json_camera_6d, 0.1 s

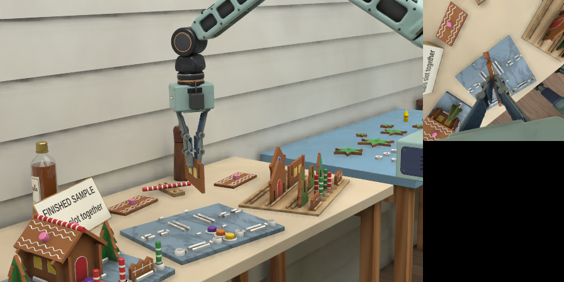R -42 43 1579, 3 98 22, 95 -10 30, 7. Base. Camera 549, -3 -98 -22
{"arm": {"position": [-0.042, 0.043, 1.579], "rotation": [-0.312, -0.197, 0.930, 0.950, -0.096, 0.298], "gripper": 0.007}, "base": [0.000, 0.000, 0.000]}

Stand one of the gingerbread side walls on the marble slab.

{"arm": {"position": [-0.065, 0.061, 1.551], "rotation": [-0.464, -0.179, 0.868, 0.886, -0.124, 0.448], "gripper": 0.006}, "base": [0.000, 0.000, 0.000]}
